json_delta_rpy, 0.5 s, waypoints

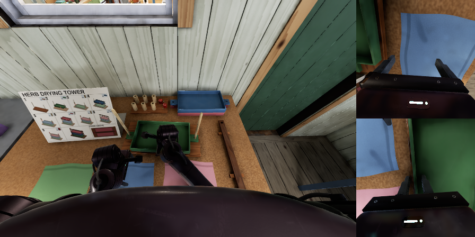R 352 101 49, 3 26 -97, 100 -5 1, 30. L 253 241 57, 0 0 -100, -100 0 0, 110. Base. Head 0 54. Camera 124 8 663, 58 -1 -81, 0 -100 1

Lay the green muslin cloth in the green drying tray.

{"right": {"position": {"x": -0.5, "y": 0.0, "z": 13.8}, "rotation": {"roll": 0.0, "pitch": -0.2, "yaw": 0.0}}, "left": {"position": {"x": 0.1, "y": -0.6, "z": -0.2}, "rotation": {"roll": -0.1, "pitch": 0.0, "yaw": 0.0}, "grip": 0.64}, "base": {"forward": -0.1, "left": -0.1, "turn_left": 0.0}}
